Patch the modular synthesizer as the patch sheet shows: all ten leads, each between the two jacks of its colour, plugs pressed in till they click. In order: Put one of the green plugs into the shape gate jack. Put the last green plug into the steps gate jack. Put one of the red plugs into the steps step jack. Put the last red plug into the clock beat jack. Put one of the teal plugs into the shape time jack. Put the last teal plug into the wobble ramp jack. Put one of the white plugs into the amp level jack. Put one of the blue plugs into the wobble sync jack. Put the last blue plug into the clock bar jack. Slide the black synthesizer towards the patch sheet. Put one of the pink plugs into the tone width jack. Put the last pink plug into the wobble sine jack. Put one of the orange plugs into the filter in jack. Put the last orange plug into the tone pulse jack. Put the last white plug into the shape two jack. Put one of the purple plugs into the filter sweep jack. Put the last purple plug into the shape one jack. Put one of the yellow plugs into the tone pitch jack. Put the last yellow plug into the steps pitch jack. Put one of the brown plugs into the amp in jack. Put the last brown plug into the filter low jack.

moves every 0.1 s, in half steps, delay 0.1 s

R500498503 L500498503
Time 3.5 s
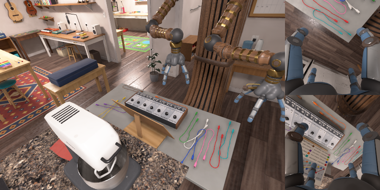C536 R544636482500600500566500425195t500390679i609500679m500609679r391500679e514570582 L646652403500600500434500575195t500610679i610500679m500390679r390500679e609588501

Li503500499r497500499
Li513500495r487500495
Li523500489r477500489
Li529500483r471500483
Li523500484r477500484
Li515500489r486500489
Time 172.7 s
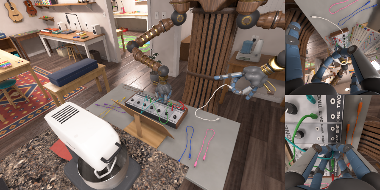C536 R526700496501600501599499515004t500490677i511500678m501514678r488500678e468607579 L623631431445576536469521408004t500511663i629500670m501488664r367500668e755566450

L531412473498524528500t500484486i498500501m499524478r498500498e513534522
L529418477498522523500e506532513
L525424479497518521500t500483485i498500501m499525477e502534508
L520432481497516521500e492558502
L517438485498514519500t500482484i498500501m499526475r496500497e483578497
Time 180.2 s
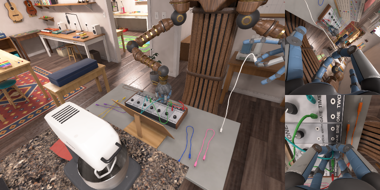C536 R526700496501600501599499515004t500490677i511500678m500514678r488500678e468607579 L633591422434557549441500419004t500511663i615500677m501488664r384500677e748597451

Ri452502453
hold
hold
R501500502t500527478i462503467m499460467r541502465 L490510503
Rt500509494i486502491m499484491r516501491 L477524498
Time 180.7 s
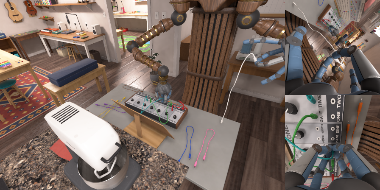C536 R526700496501600501599499515004t500490677i511500678m500514678r488500678e468607579 L632592422434557549441500419004t500511663i615500677m501488664r384500677e747597451

Rt500499500i501501500m500500501r499500500 L459548494500496500500e479524490
R501498502t500498500i502501500m500501500r498500500 L446570491499492498500e477534494
R501498502t500498500i502501500m500502500r498500500 L437584494497488499500e472546498
R501494502t500498499i502501499m500502499r498500499 L431592496496484497500e474552506
R501486502t500494499i505500499m500505499r495500499 L431596501496482497500e475556512
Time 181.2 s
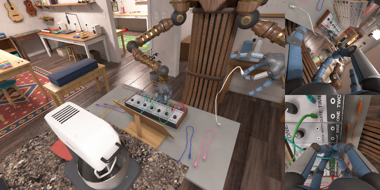C536 R527700496501600501599499515011t500486678i515501678m501516678r485500678e468607579 L617612419431558543447501415004t500511663i615500677m501488664r384500677e741608450

R499472503t500487500i513499500m499511500r489500500 L433598504497480499500e475556517
R499444503t500484501i516499501m499516501r484500501 L435598503497480499500e474558520
R500414500499502498500t500484501i517499501m499517501r483500501 L435598503497480499500e470558520
R503398492499514494500t500490501i511500501m500511501r488500501 L436600505497482499500e469558522
R505394482500526487500 L436600505498480501500e465558524
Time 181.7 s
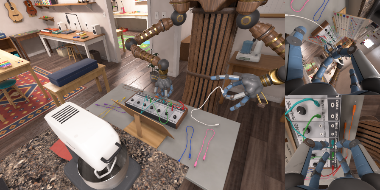C536 R527682495502600500599498511048t500466678i534500679m500534679r467500678e465600579 L598640419425559531462500408004t500511663i615500677m501488664r384500677e733624455

R513400458500532482500 L435598503498480501500e464558527
R520410437501536479500t500499500 L436598505498480501500e460556527
R524422423502538477500 L439594503498482501500e460552527
R529432414502540477500 L445582502499484503500e463546525
R531438409505540478500 L462560503501488502500e471534519
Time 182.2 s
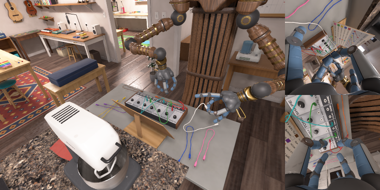C536 R533658477521598497595479477052t500464679i536500679m500536679r464500679e466600569 L580666419420557519477500403004t500511663i615500677m501488664r384500677e723639463

R532442406505538478500 L478536504500492500500
R533448404505538478500e522502427 L492516502
R533452404506538477500e523498429
R533452404508538476500e528498426 L501498502
R534454403510536475500e531498427
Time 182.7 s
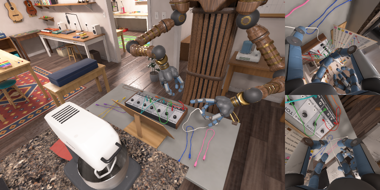C536 R542644450539592493574464443052t500464679i536500679m500536679r464500679e472599548 L577671419420557517480501402004t500511663i615500677m501488664r384500677e721641465

R536458402510536475500e534496425
R537464404511534477500e538496428
R541480415512530479500e540502436
R542498432509526482500e538510450
R534514461504516489500e526516471
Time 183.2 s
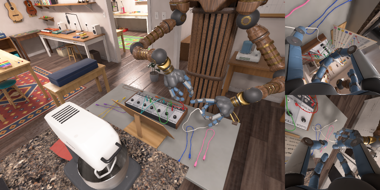C536 R553636425555583490546460420052t500464679i536500679m500536679r464500679e482598529 L577671419420557516480501402004t500511663i615500677m501488664r384500677e721641465

R525524488
R526538498
R535552498
R547568495
R553576494e531536487
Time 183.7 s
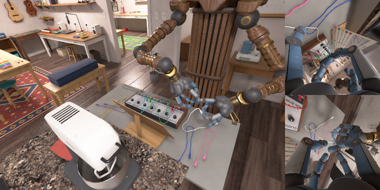C536 R563649421556582489543460419052t500464679i536500679m500536679r464500679e488605526 L577671419420557516480500402004t500511663i615500677m501488664r384500677e721641465

R551572495e530530488
R542562495e528528488
R532546497e524522490
R520530499
R510512502
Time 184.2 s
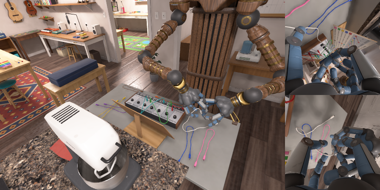C536 R574664419556582489543460419052t500464679i536500679m500536679r464500679e494612524 L577671419420557516480500402004t500511663i615500677m501488664r384500677e721641465

hold
R499498503
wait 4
R500496504
hold
hold
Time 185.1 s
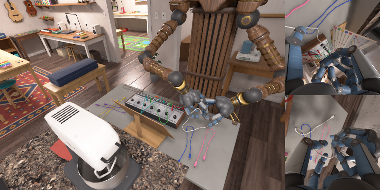C536 R574665419556582489543459419052t500464679i536500679m500536679r464500679e494612524 L577671419420557516480500402004t500511663i615500677m501488664r384500677e721641465

hold
R497500504t500504500i495500500m500495500r505500500
R498502505
R498500505t500504500i495500500m500495500r505500500
Rt500504500i495500500m500494500r505500500
Rt500504500i495500500m500494500r505500500
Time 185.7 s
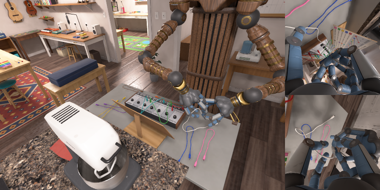C536 R574665420556582489543459419042t500469679i530500679m500531679r470500679e494613524 L577671419420557516480500402004t500511663i615500677m501488664r384500677e721641465

Rt500504500i495500500m500494500r505500500
Rt500504501i494500500m500494500r505500500
Rt500504500i494500500m500493499r505500500
Rt500505500i494500500m500493499r505500500
Rt500506500i494500500m500493500r506500500
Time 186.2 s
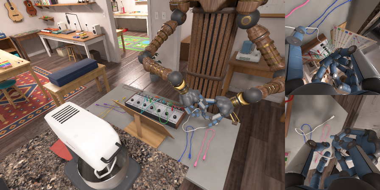C536 R574665420556582489543459419027t500476679i523500679m500522679r477500679e494613524 L577671419420557516480501402004t500511663i615500677m501488664r384500677e721641465

Rt500505500i494500500m500494500r506500500
Rt500505500i494500500m500494500r506500500
Rt500505500i493500499m500493499r506500499
Rt500505500i493500499m500493499r506500499
Rt500505500i498500499m500498499r506500500
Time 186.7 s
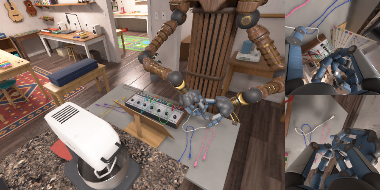C536 R574665420556582489543459419013t500484679i516500680m500516680r485500679e494613524 L577671419420557516480501402004t500511663i615500677m501488664r384500677e721641465

Rt500505500r505500500
Rt500505500r503500500
Rt500506500r500500499
Rt500507495i487500493m500487493r512500493
Rt500521484i466500476m500466476r533499476
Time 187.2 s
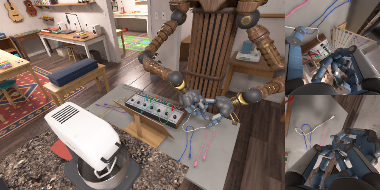C536 R574665420556582489543459419008t500489680i516500680m500517680r488501679e494613524 L577671419420557516480500402004t500511663i615500677m501488664r384500677e721641465

Rt500533472i451500457m500450456r548499457
Rt500536469i448500450m500447449r551500450
Rm500448450
Rt500533473i450501454m501450454r547501455
Rt500528479i456502463m501456463r541501465
Rt500524482i460502468m501460468r537501470
hold
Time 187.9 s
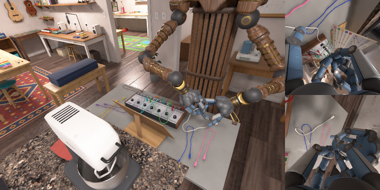C536 R574665420556582489543459419004t500491677i514499679m500514679r491500678e494613524 L577671419420557517480500402004t500511663i615500677m501488664r384500677e721641465

Lt500492492i494500502m499519484r506500502
Lt500509506m500488503
Lt500513507m499480511
Lt500516507
Lt500507503m499486508
Lt500498501m500499504
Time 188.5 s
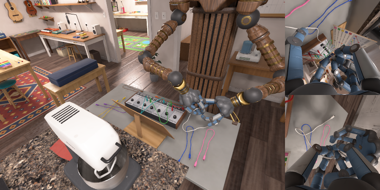C536 R574665420556582489543459419004t500491677i514499679m500514679r491500678e494613524 L577671419420557516480500402037t500526670i610500679m500469674r390500679e721641465

Lt500493500m500504503
Lt500495501m500506502
Ri460503468 Lt500500504m500503503
Lt500504506
Lt500507507
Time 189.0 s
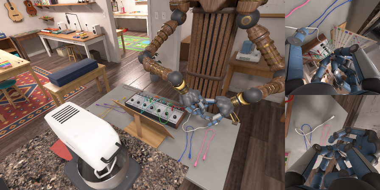C536 R574665420556582489543459419004t500490677i514499679m500514679r490501678e494613524 L577671419420557516480500402030t500523676i610500679m500473679r390500679e721641465

hold
hold
R479498506 L526494498t500500492i529500484m500497484r471500484
R457498512 L554492491t500505486m500495485
R439498517 L576490487t500506487i525500486m500494487r476500486
R437498518t500524483i459504468e478494522 L581490489499500498500i513500491m500495496r487500490
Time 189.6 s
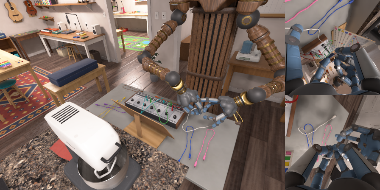C536 R568665421556582489543459420004t500490677i514499679m500514679r490501678e491613528 L585670417420557516480500402037t500528669i634500667m500472665r365500666e727640469

R459498511 L558498500501498493500i508500494r491500493
R487498504 L529510514504496485500t500501499i507500494
L523524529505492471500t500500499r496500497
L534536541508486458500t500499498
L541542551507482452500
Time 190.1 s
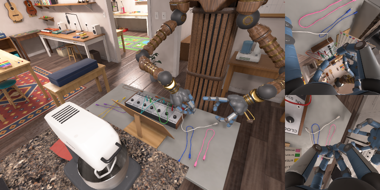C536 R560665422556582489543459420004t500490677i514499679m499514679r490501678e489612530 L599674420429569514487506401044t500532664i646500658m500468663r354500657e735633469

L543544555505480446500t500500499
L543548555504478445500
Ri459505467m502459467 L542550553502478445500
L541554551499476445500
L537560547496476446500e446512455
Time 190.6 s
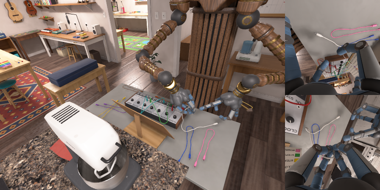C536 R560665423556582489543459419004t500490677i514499679m500514679r490501678e489612530 L612688434469595506513510401044t500532663i646500657m500468663r354500657e733627459

L525566537495478453500
L515566526496482464500
L507556514498490479500
L502540508500498491500
L500518504
